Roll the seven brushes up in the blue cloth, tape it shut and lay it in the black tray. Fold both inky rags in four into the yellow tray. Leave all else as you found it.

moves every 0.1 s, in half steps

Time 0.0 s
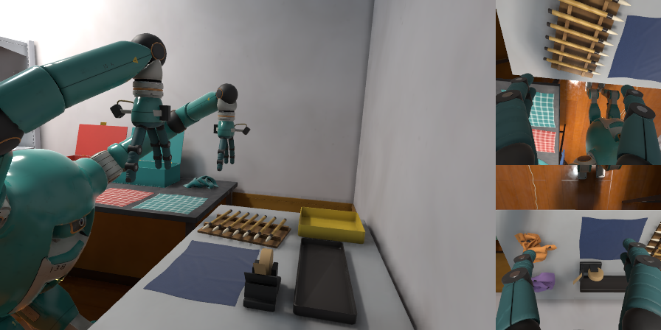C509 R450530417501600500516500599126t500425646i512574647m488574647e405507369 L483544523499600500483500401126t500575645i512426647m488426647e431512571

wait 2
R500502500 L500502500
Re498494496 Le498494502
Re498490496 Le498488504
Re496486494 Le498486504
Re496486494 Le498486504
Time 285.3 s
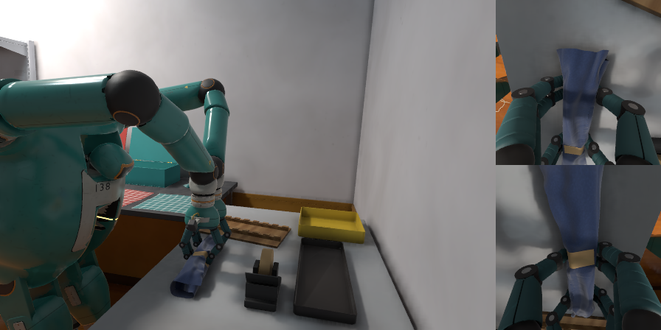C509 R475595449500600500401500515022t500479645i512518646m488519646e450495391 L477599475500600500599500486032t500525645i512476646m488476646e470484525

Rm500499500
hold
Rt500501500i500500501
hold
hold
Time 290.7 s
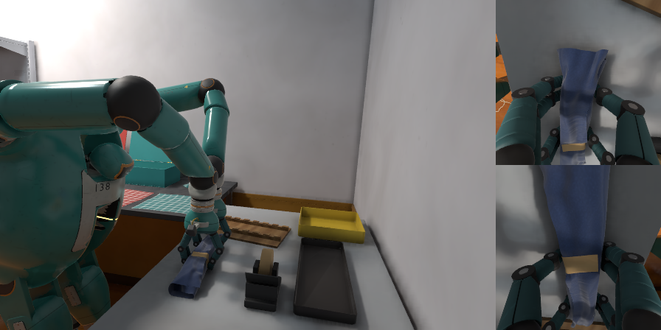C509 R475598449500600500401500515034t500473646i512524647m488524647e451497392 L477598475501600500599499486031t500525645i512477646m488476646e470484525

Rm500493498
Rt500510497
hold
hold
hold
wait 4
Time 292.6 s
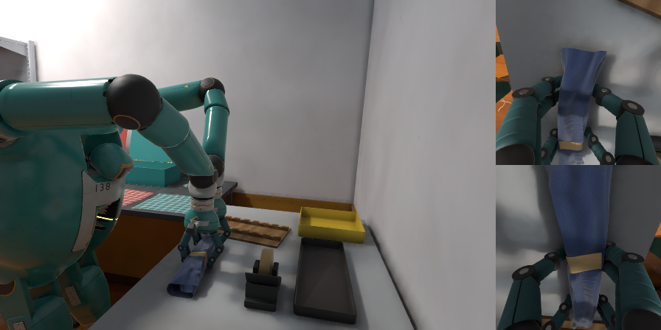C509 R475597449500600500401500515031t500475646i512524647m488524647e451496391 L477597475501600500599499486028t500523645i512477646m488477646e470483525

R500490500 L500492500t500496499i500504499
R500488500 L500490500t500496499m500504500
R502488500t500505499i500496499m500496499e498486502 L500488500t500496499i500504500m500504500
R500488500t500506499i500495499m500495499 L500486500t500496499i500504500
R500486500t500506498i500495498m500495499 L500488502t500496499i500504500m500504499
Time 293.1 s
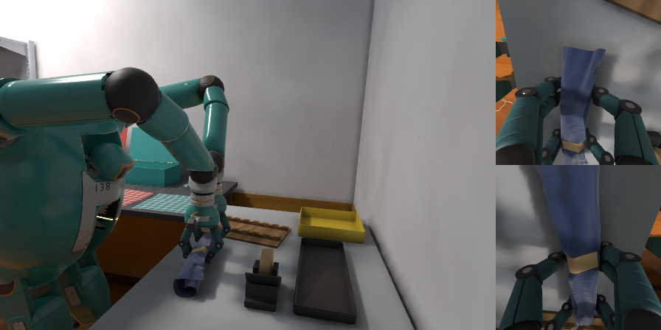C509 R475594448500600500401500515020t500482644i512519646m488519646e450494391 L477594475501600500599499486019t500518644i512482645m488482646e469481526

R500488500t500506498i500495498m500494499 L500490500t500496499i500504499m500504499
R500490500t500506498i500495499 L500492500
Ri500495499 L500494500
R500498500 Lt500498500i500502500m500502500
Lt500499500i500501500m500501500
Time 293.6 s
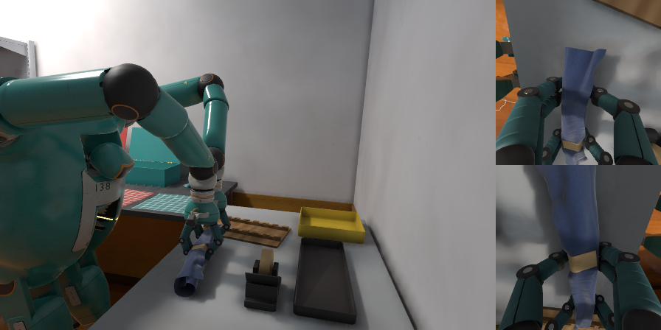C509 R475592448500600500401500515019t500482645i512518646m488518646e450492391 L477592475501600500599499486015t500516644i512484645m488484645e469480527

Rt500507498
Lt500500501
Li500500501m500500501
Ri500494499m500494499 Lt500501501i500499501
hold
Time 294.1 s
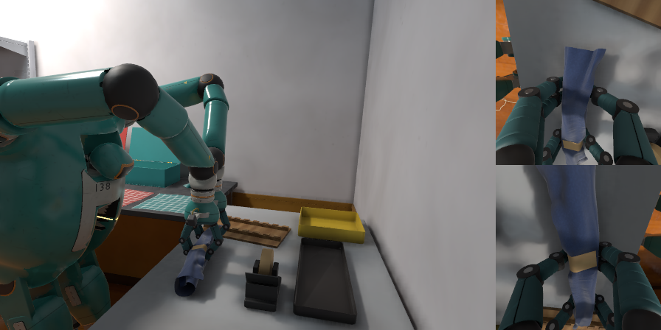C509 R475592448500600500401500515019t500482645i512518646m488518646e450492391 L477592475501600500599499486016t500517645i512484646m488483646e469480527

Ri500494498m500494498
Rt500508497i500494498m500494498 Li500501500
hold
Rm500494498
hold
hold
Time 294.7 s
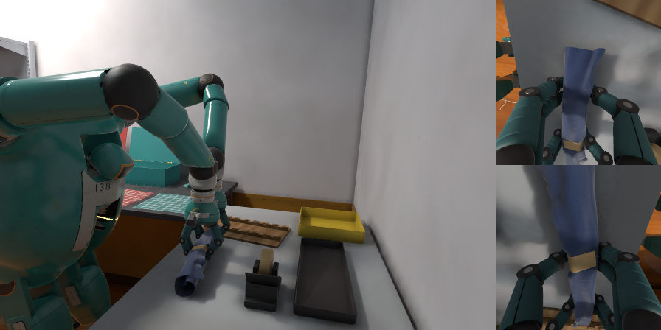C509 R475592448500600500401500515018t500482645i512518646m488517646e450492391 L477592475501600500599500486016t500517645i512484646m488483647e469480527

hold
hold
hold
hold
hold
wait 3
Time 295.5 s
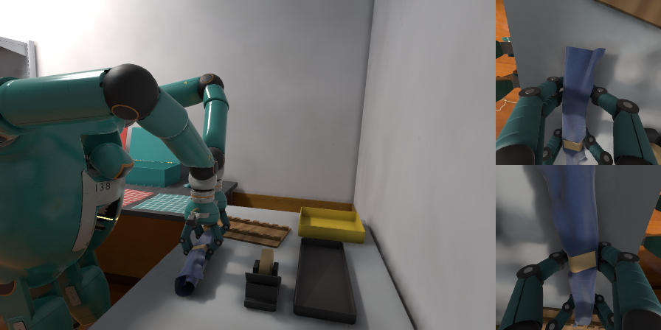C509 R475592448500600500401500515018t500482645i512518646m488517646e450492391 L477592475500600500599500486016t500517645i512484646m488483647e469480527

hold
hold
hold
hold
hold
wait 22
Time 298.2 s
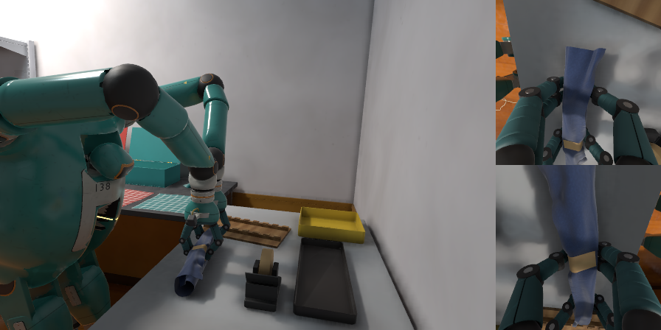C509 R475592448500600500401500515018t500482645i512517646m488517646e450492391 L477592475500600500599500486016t500517645i512484646m488483647e469480527

hold
hold
hold
R500494500t500509497i500494498 L500496500t500499500m500501500
R502490500i500493498m500493498 L502490500t500495499i500503499m500504499
R504482502 L504482502t500492497i500506498m500506498
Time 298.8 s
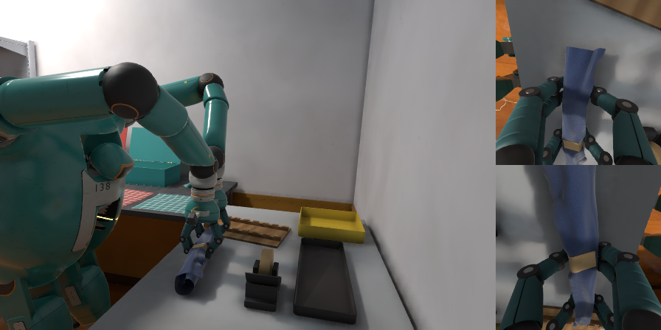C509 R475591448500600500401500515018t500482645i512517646m488517646e450492391 L477591475501600500599499486013t500515645i512485646m488485646e469480527

R504478502500502500500 L506478502t500491497i500507498m500507498
R506474502 L506474502i500506498
R508472502i500494498m500495498 L508472504500502500500m500506498
R510468504500502500500i500494498m500494498 L512470503t500493497
R512466503 L514468503500502500500i500505498
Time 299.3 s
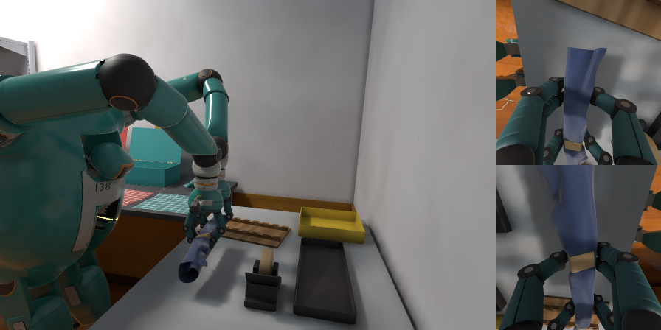C509 R477583449500600500401500517016t500483645i512516646m488516646e449488390 L480584475501600500599499485009t500513644i512487645m488487646e468476530

R516464503500502498500i500494498 L520464505500504498500
R522460505500504496500t500505499i500497499m500497499e496474508 L524462505
R524458505498504496500 L528458507500504496500
R524458507498504496500 L528458507500504496500
R526458507500504496500 L530460507500504496500
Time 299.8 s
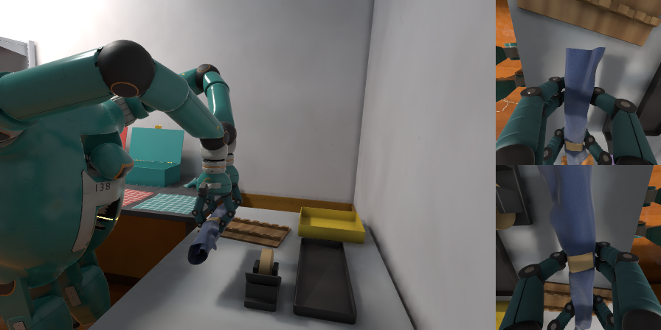C509 R483572451503600499402504520016t500483645i512516646m488516646e448483392 L487573477503600499598497481009t500513644i512487645m488487646e465472535

R528460505500504496500i500496499 L530462505500504496500t500498500i500502500m500502500
R530464503500504496500t500506498m500496499 L532464505500502496500
R532470503498504496500t500507498i500495499m500495499 L536468504500502496500
R536476502498504496500t500508497i500494498m500494498 L540476502500504496500t500495499i500504499m500504499
R538480500498502494500t500509497i500493498m500493498e503494516 L542482502500504494500t500494498e500496498
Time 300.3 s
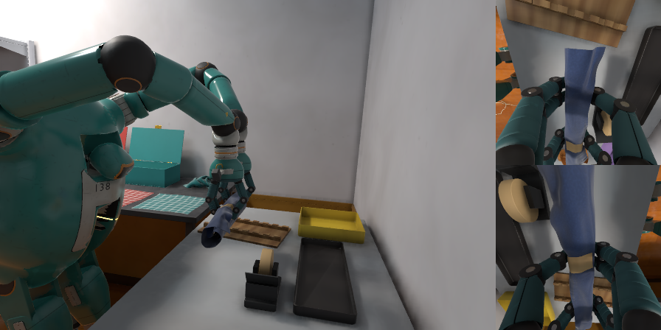C509 R492564452507600498403507523014t500484645i512516646m488516646e448481394 L497565477507600499597493478010t500514645i512487646m488487646e464470538

R538482500500502494500t500509496i500493498m500493498e503494516 L540484500500502494500t500493497i500505498m500505498e500498498
R534484501500504496500m500493498 L536484500498502496500t500492497i500506498m500506498e500500498
R526488499t500509496 L528488501498502496500t500491497i500507498m500507498e500502500
R516494499498500498500 L518494501
R508496500i500493498 L508498500
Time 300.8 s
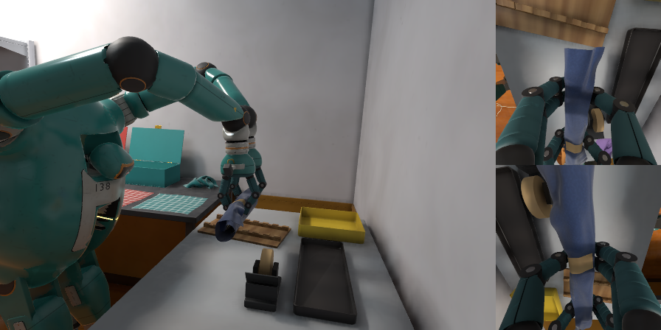C509 R499561452510599497404510524013t500485645i512515646m488515646e449480398 L504562477510599497597490477009t500513645i512487646m488487646e464470538

R504498500500500498500 Lt500491496m500508497
Li500508497
hold
hold
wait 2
B502500500
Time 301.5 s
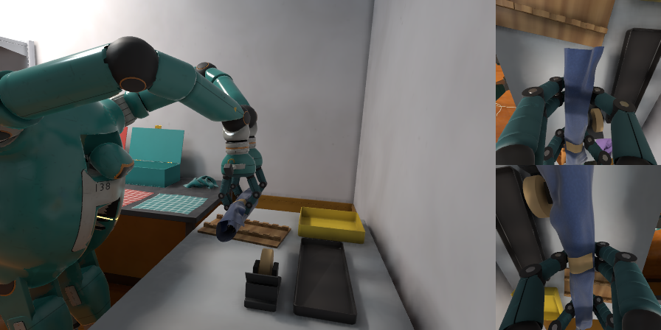C509 R500561452510599497404511525013t500485645i512515646m488515646e449480398 L504561477510599497597489477009t500513645i512487646m488487646e464470537

B504500500
B505500500
B506500500
B508500500
B509500500
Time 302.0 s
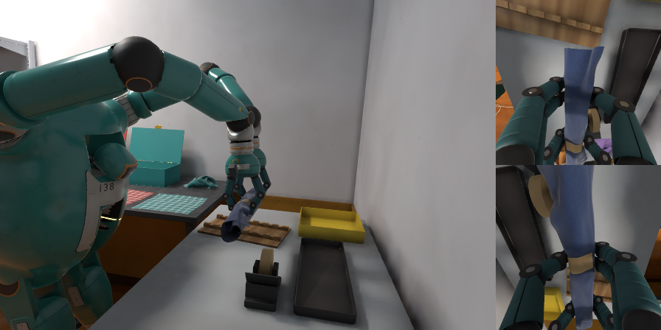C509 R503561451510599497404511525013t500485645i512515646m488515646e451480397 L508561477510599497597489477009t500513645i512487646m488487646e467470537

B509500500
B510500500
B510500500
B510500500
B510500500
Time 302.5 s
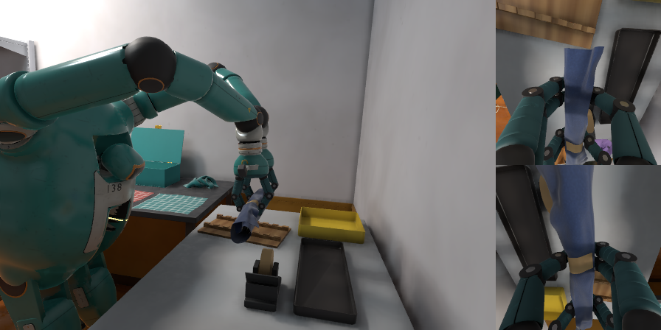C509 R508561450510599497404511525013t500485645i512515646m488515646e457480396 L513561476510599497597489477009t500513645i512487646m488487646e473470536

B510500500
B510500500
B509500500
B508500500
B507500500
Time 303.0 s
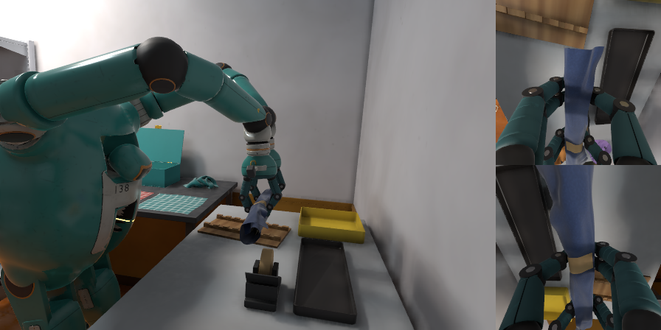C509 R513561449510599497404511525013t500485645i512515646m488515646e462480395 L518561475510599497597489477009t500513645i512487646m488487646e478470535

B506500500
B505500499
B503500499
B502500500
R498498500
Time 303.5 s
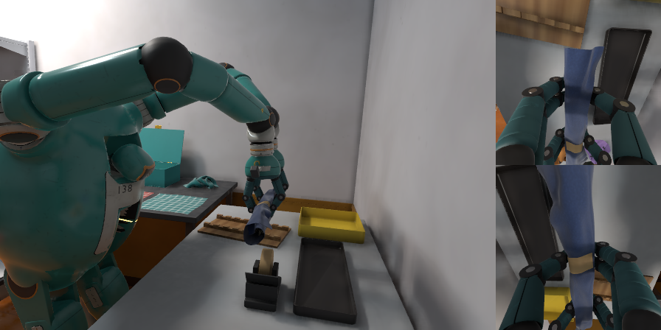C509 R515561449510599497404511525013t500485645i512515646m488515646e464480395 L520561475510599497597489477009t500513645i512487646m488487646e480470535

B501500500
B502500500
B504500500
B506500500
B507500500
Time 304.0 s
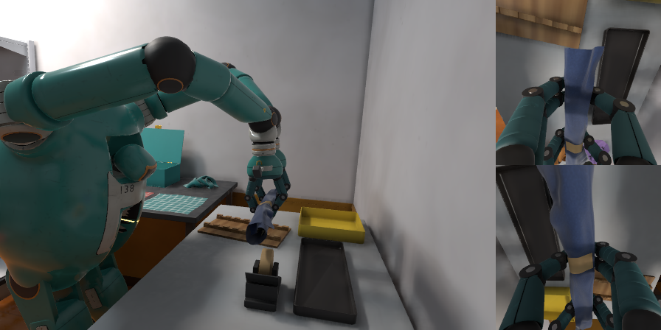C509 R517561449510599497404511525013t500485645i512515646m488515646e465480395 L522561474510599497597489476009t500513645i512487646m488487646e482470535

B508500500
B509500500
B510500500
B510500500
B510500500
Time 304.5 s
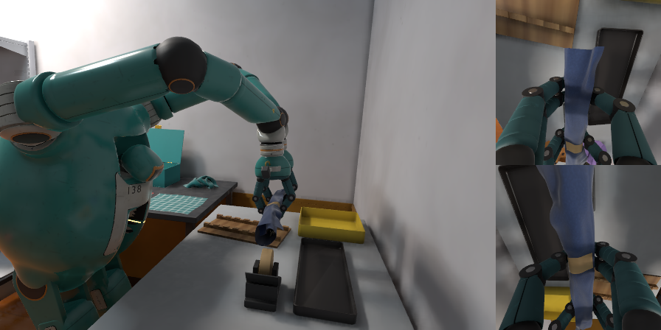C509 R521561448510599497404511525013t500485645i512515646m488515646e470480394 L526561473510599497597489477009t500513645i512487646m488487646e486470534

B511500500
B510500500
B510500500
B509500500
B508500500
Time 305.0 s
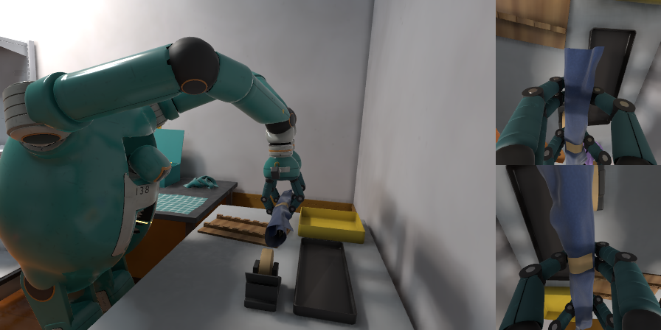C509 R527561447510599497404511525013t500485645i512515646m488515646e476480393 L532561472510599497597489477009t500513645i512487646m488487646e492470533

B507500500
B506500500
B505500500
B504500500
hold
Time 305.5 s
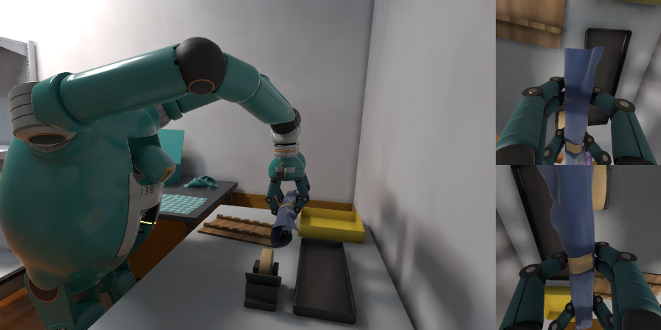C509 R530561446510599497404511525013t500485645i512515646m488515646e479480392 L535561472510599497597489477009t500513645i512487646m488487646e495470532

hold
B502500500
B505500500
B508500500
B509500499
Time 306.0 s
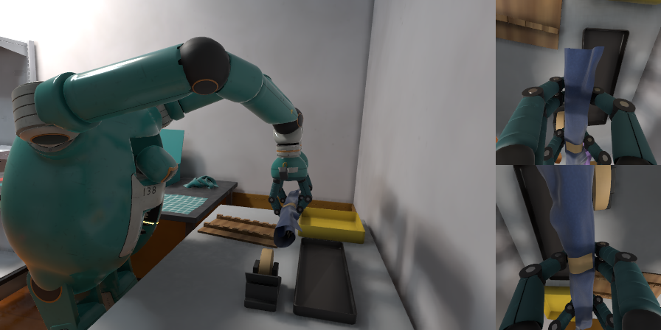C509 R532561446510599497404511525013t500485645i512515646m488515646e481480392 L537561472510599497597489476009t500513645i512487646m488487646e497470532

B508500499
B505500500
hold
hold
hold
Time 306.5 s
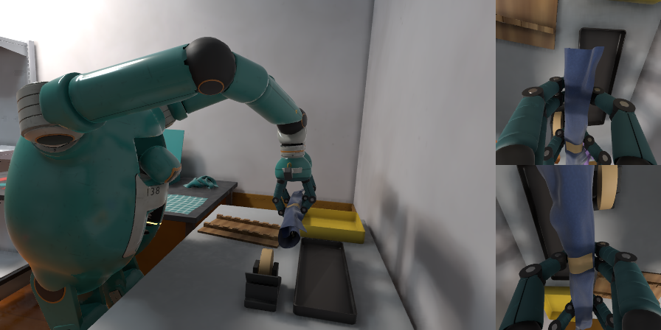C509 R534561446510599497404511525013t500485645i512515646m488515646e483480392 L539561471510599497597489476009t500513645i512487646m488487646e499470531

hold
hold
R508500500 L508502500
R516502497500498500500 L516502499
R530506497 L526506497500498500500
R540510494500496498500 L538508496500496498500
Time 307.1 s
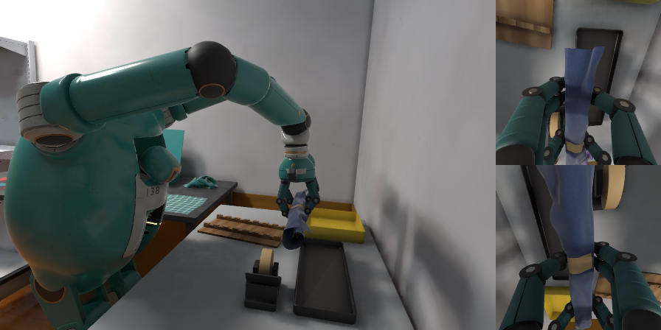C509 R537561445510599497403511524013t500485645i512515646m488515646e484482393 L542562471510599497597489477009t500513645i512487646m488487646e500472530

R546512494500496498500 L544514496500496498500
R548516494500496498500t500509497 L544516496
R542524494 L538524498500498498500
R536532494500498498500 L532532499
R530538495m500493498 L526538499
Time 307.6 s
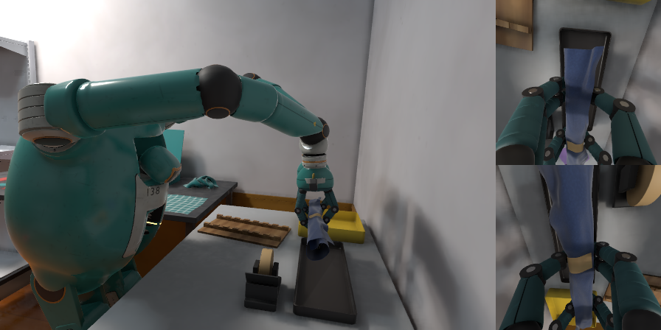C509 R549567444511599498403512521013t500485645i512515646m488515646e486491398 L553568470512599497597488479009t500513645i512487646m488488646e503479526

R526540495e505530522 L524542497
R522540495 L520540497
R518538495 L514538499
R512536497 L510534500
R506530498i500493498 L506530502
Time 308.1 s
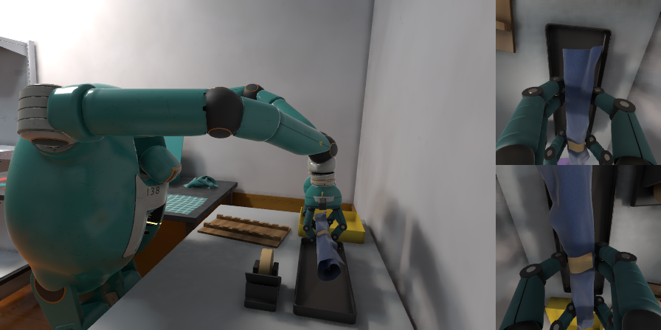C509 R554577443512599498403512520013t500485645i512515646m488515646e488500403 L557578469512599497597488479008t500513645i512487646m488488646e506488522

R504526498 L502528502
R502526500 L502528502
R500526498 L502528502
R500528498 L500528500
R502526498 L500524500
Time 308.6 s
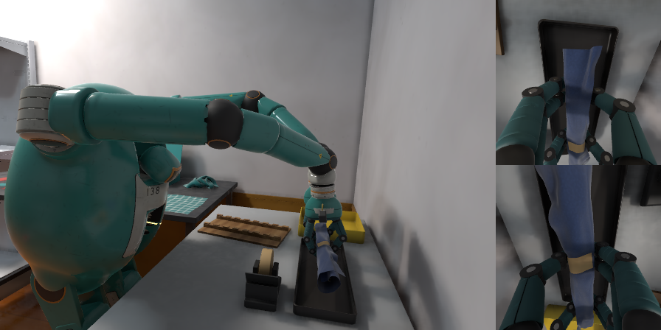C509 R555585443512599498403512521013t500485645i512514646m488515646e488505405 L558586468512599497597488479008t500513645i512487646m488488646e506493520

R502522500 L502524502
R500516500 L502518502
R500512500t500510496 L500512502502500500500
hold
hold
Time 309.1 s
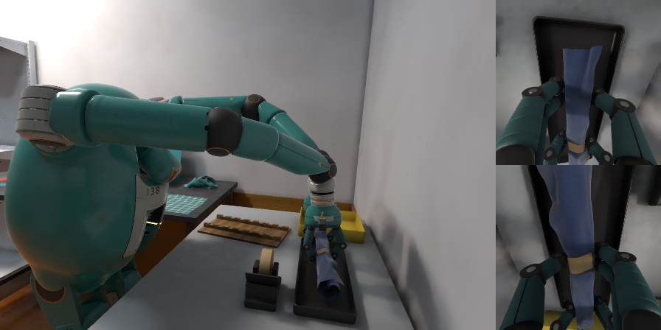C509 R555589443512599498403512521012t500485645i512514646m488515646e488509406 L558590469512599498597488479008t500513645i512487646m488488646e507496519

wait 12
R500500498
L500502500
R500502498 L500504500
R498506500 L498506502
R496508500 L498508502
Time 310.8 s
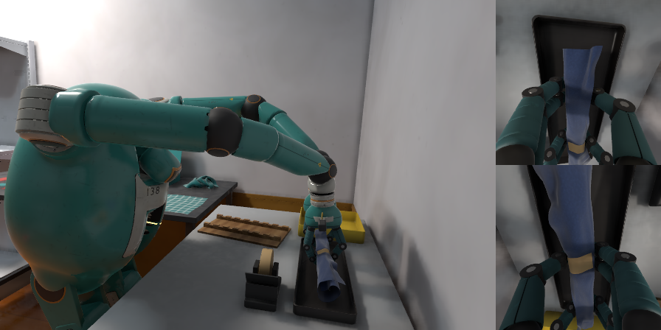C509 R555589443512599498403512521012t500485645i512514646m488515646e488509406 L558590468512599498597488479008t500513645i512487646m488488646e507496519

R496510500 L498510502
R498510500 L498510500
R498510502 L498510500
R498508502 L498510500
hold
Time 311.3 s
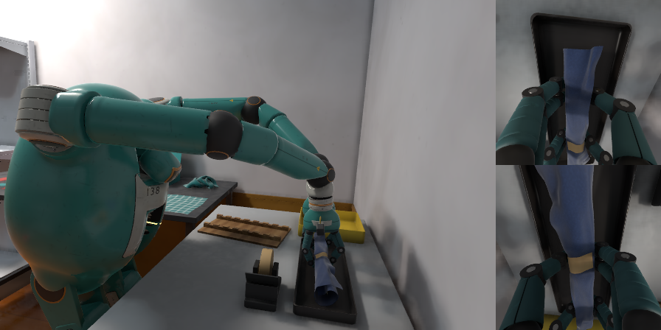C509 R554592443512599498403512521012t500485645i512514647m488515646e488510406 L558593469512599498597488479008t500513645i512488646m488488646e507497519

R498504500m500492497 L498506500
hold
Rt500506498i500495498m500495498
Rt500505499i500496499m500496499
hold
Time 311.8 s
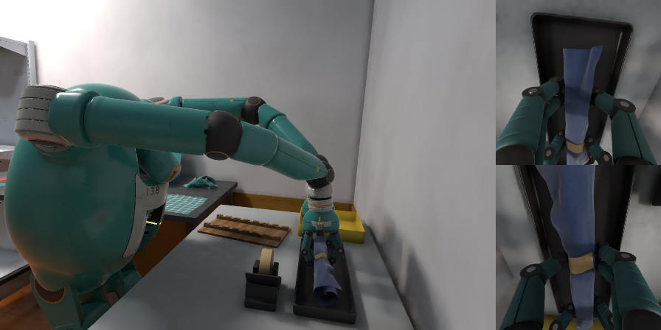C509 R554592443512599498403512521012t500485645i512514646m488514646e488510406 L557593469512599498597488479008t500513645i512488646m488488646e507498519

Rt500505498
R500500500 L500500500
hold
hold
hold
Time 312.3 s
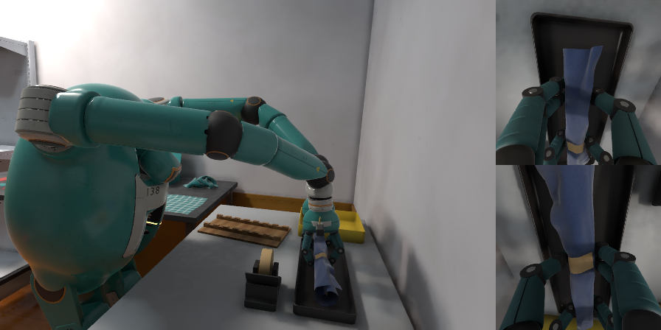C509 R554592443512599498403512521012t500485645i512514647m488515647e488510406 L557593469512599498597488479008t500513645i512488646m488488646e507498519

hold
R500502500t500501499i500500499m500499499 L500502500t500495498i500502499m500502499
R500504500t500490500i500511500m500510500 L500504500t500509500i500490500m500489501
Rt500479501i500520500m500520500 Lt500521501i500478501m500478501
Rt500478501i500521500m500521500 Lt500525501i500477501m500477501
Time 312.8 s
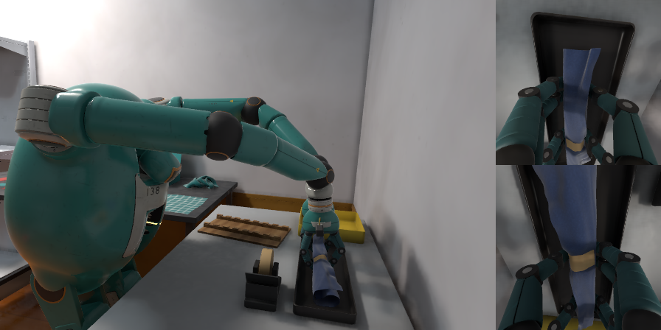C509 R554593443512599498403512521029t500477645i512523647m488523647e488511406 L557594469512599498597488479024t500521645i512479647m488480647e507498519

Rm500514500 Lt500518500i500483500m500483500
hold
L500500500t500502500
Li500499500m500499500
hold
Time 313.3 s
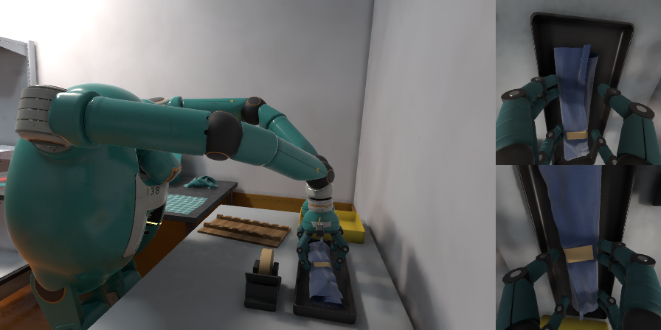C509 R554593443512599498403512521058t500462646i512537647m488537647e488511406 L557593469512599498597488479058t500538646i512463647m488463647e507498519

R500502500 L500502500
R500504500 L500504500
R500506500 L500504500
L500504500
R500504502 L500504500
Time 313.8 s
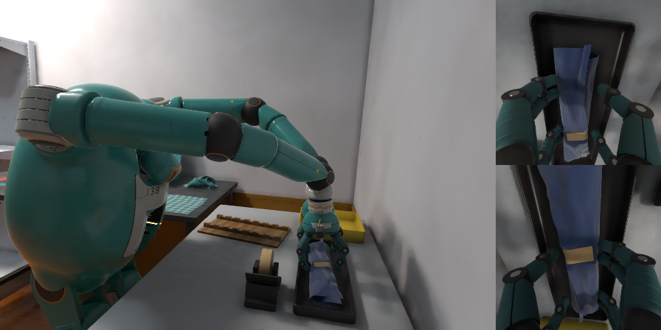C509 R554593443512599498403512521058t500462646i512537647m488537647e488511406 L557594469512599498597488479058t500538646i512463647m488463647e507498519

L500504500
hold
R500496500 L500498500
R500492500 L500492500
R500486498 L500484500
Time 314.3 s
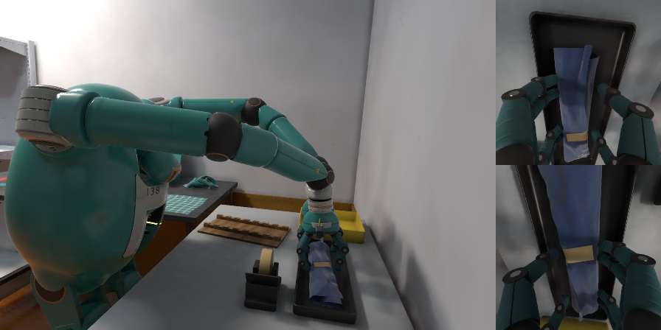C509 R554593443512599498403512521058t500462646i512537647m488537647e488511406 L557594469512599498597488479058t500538646i512463647m488463647e507498519

R498482498 L500480500
R500480500 L500480500
R500480500 L500482500
R502484500 L500484500
R500488500 L500488500
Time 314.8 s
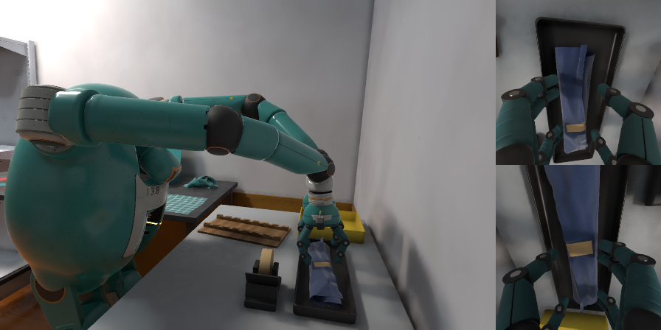C509 R554588443512599498403512521058t500462646i512537647m488537647e488508405 L558589469512599498597488479058t500538646i512463647m488463647e507495520

hold
R500498500
L500500500
hold
hold
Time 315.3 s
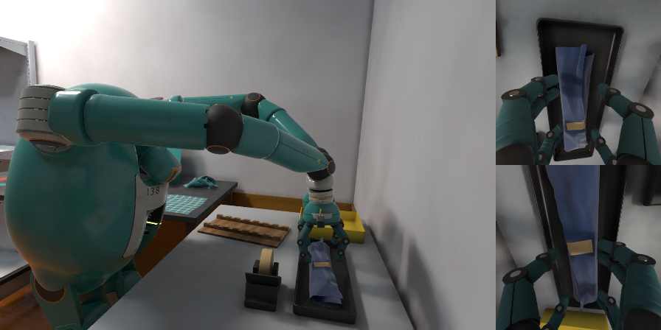C509 R554587443512599498403512521058t500462646i512537647m488537647e488507404 L557588469512599498597488479058t500538646i512463647m488463647e507494520

hold
hold
R500500500t500504500i500496500m500496500 L500498500
R500500500500500502500t500512500i500488500m500488500 L500494500
R500498500t500512500i500488500m500488500 L498488500
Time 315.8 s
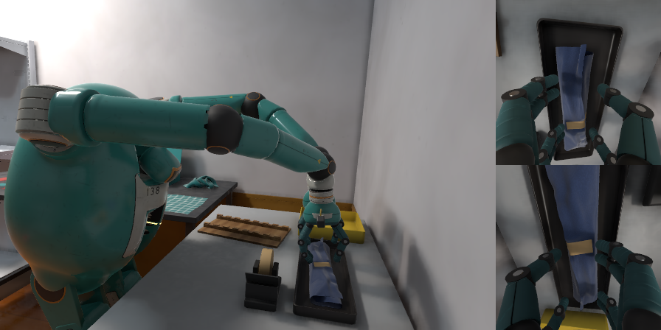C509 R554587443511599498403511521045t500468646i512531647m488530647e488507405 L557587469512599498597488479058t500538646i512463647m488463647e507494520

R500498500500500502500t500513500i500488500m500488500 L498484502
R500496500500500504500t500513500i500488500m500487500 L498482502
R500496500t500513500i500488500m500487500 L498482502
R500496500500500504500t500503499i500498499m500498499 L498480502
Rt500506498i500495499m500495499 L500480502
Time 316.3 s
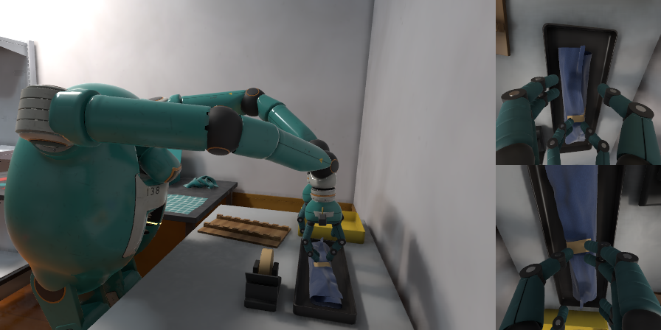C509 R554586443508600498403508521016t500483645i512517646m488516647e488508406 L557582469512599498597488479058t500538646i512463647m488463647e506491522

R500498500502500504500t500501500i500499500m500499500 L498480500
R500498500t500505499i500496499m500495499 L498480502
R500498500500500504500t500507498i500495499m500494498 L496480504
Rt500501500i500498500m500498500 L492480508
R498502502500500502500t500500501 L485478515500498502500
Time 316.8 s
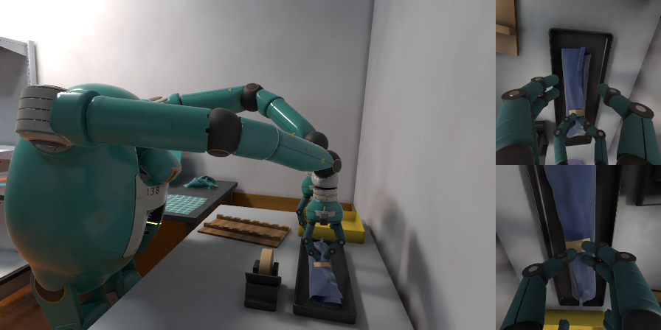C509 R554586443505600499402506521006t500489644i512513646m488511646e488509408 L555577471512599498597488479058t500538646i512463647m488463647e505487524

R500506500t500503499i500498499m500498499 L479478521
R500510500t500499500i500501500m500501500 L473478525500496502500
R500512500t500498501i500499501m500501501 L467478530500496504500
R500514500 L467476530500496504500
R500512500t500498501 L471480525
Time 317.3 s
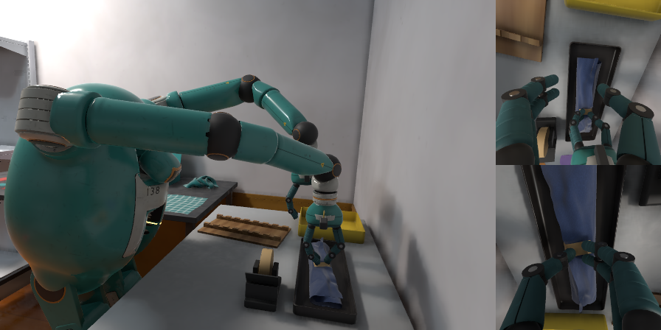C509 R554589443505600499402505521008t500487645i512513647m488513647e487511409 L548571478510600498598490483058t500538646i512463647m488463647e502479532

R500510500 L479486519500498502500
L487490513
Rt500499500 L494496506
R500500500
L500500500
hold
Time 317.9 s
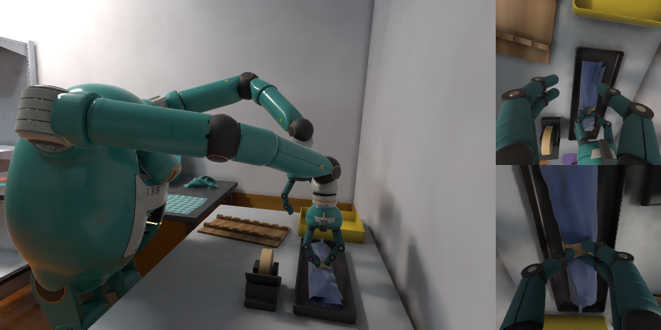C509 R554590443505600499402505521009t500486645i512512647m488513647e487512409 L545569481509600498598491483058t500538646i512463647m488463647e501477536

hold
hold
hold
R500502500
R500504500
R500504500
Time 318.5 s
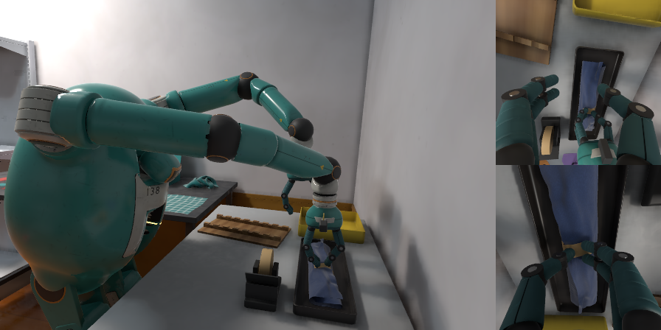C509 R554590443505600499402505521009t500486645i512512647m488513647e487512409 L545569481509600498598491483058t500538646i512463647m488463647e501477536

R500504500
R500504500
R500506500
hold
R500504500
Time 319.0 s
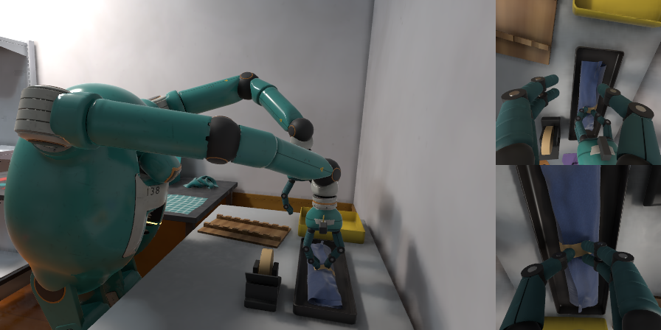C509 R554591443505600499402505521009t500486645i512512647m488513647e487513410 L545569480509600498598491483058t500538646i512463647m488463647e501477536

R500506500
hold
R500506500
hold
R500500500
